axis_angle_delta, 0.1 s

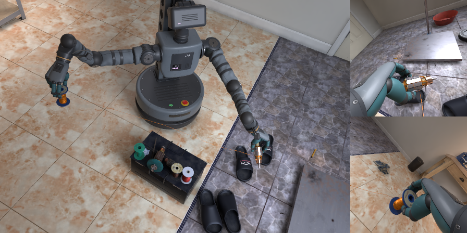R 298 -623 600, 9 -15 -98, 85 -50 15, 27, tips 16 24 123, 24 70 125, 7 63 125, -10 43 55, -22 42 50. L 642 265 351, 24 -6 -97, -17 -99 2, 34, tips 14 -20 125, 24 -70 126, 7 -68 126, -10 -43 56, -22 -42 51. Camera 1254 -508 1595, -57 26 -78, 29 95 11

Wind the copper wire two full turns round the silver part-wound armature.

right position: -0.4 -0.5 -0.3; rotation: 0.02 0.61 -0.80 1.3; gripper: 1.2; thumb: 0.1 2.5 -0.7; index: -0.2 -1.5 -0.4; middle: -0.1 -1.2 -0.5; ring: 0.0 0.0 0.0; little: 0.0 0.0 0.0
left position: -0.1 -0.2 0.7; rotation: -0.90 -0.13 0.41 8.5; gripper: 1.9; thumb: 0.4 -3.7 -1.2; index: -0.3 1.9 -0.5; middle: -0.1 1.7 -0.7; ring: 0.0 0.1 0.0; little: 0.1 0.1 0.1
